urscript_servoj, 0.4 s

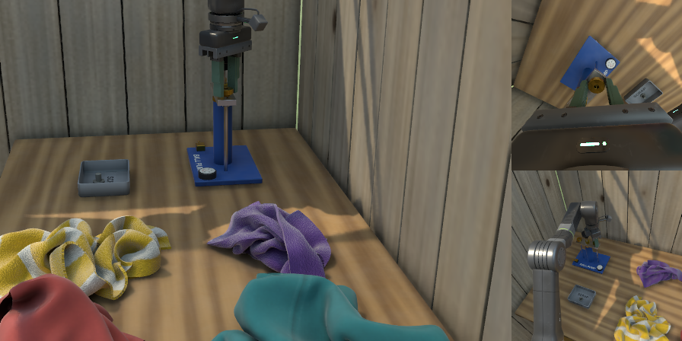R joints -16 52 43 0 85 62, 717 115 193, 0 0 -100, -72 -69 0, 34. Torso joints 411. Base. Camera 550 -1298 575, 15 92 -37, 99 -16 2
servoj([-0.2718, 0.9032, 0.7489, -0.0013, 1.4897, 1.0764])
rq_move(176)
set_torso([0.411])
set_base([0.000, 0.000, 0.0000])

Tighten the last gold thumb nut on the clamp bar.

servoj([-0.2725, 0.9050, 0.7452, -0.0022, 1.4935, 0.9948])
rq_move(201)
